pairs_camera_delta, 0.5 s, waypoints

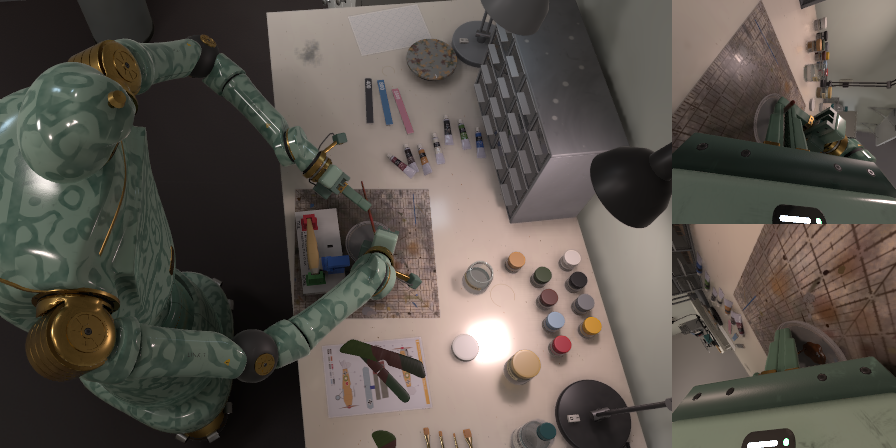R 116 34 1473, 21 -34 92, -23 89 38, 0. L 63 -43 1456, 77 60 23, 19 14 -97, 4. Base. Camera 1354, 3 -44 -90

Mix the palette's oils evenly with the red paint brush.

R: position x=-1 y=+4 z=+7 rotation rx=-0.8 ry=-0.5 rz=+0.1 | L: position x=-15 y=-2 z=+2 rotation rx=+0.5 ry=-0.3 rz=+0.0 grip=-4
